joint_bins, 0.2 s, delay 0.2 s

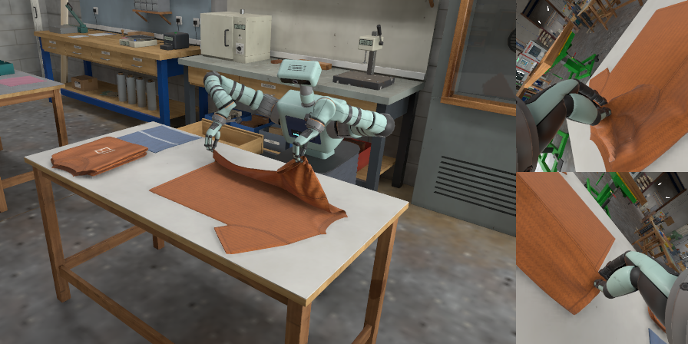R joints 135 76 -102 113 -125 75 -129, 613 -182 881, 0 0 -100, 100 -1 0, 0, tips 14 40 101, 17 49 105, 4 46 104. L joints 119 82 -71 86 116 -87 49, 670 296 979, 0 0 -100, -98 18 0, 0, tips 15 -39 102, 18 -49 106, 3 -40 103. Torso joints 71. Base. Camera 1951 1064 1575, -73 -55 -40, -61 79 3

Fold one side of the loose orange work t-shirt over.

130 130 128 133 127 130 129 0 128 128 128 128 128 128 128 128 128 132 139 128 146 131 121 145 0 128 128 128 128 128 128 128 128 128 128 128 128 128
